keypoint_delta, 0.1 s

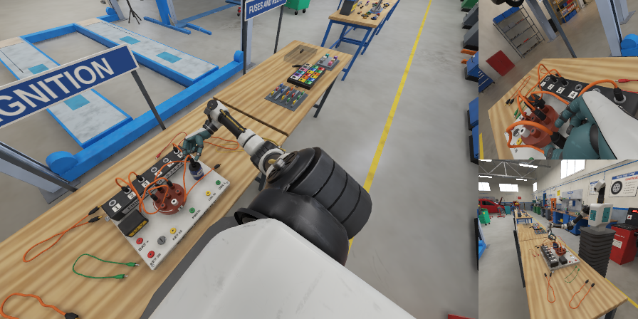R -205 554 395, -6 41 -91, -98 12 12, 17, tips 15 26 124, 15 71 125, 6 44 77, -10 40 66, -21 39 60. Base. Head -52 55. Camera 736, 0 82 57, 100 0 0

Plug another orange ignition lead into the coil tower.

R500500500495500501505499500t500504500i500495500m500500498r500500500l501500499
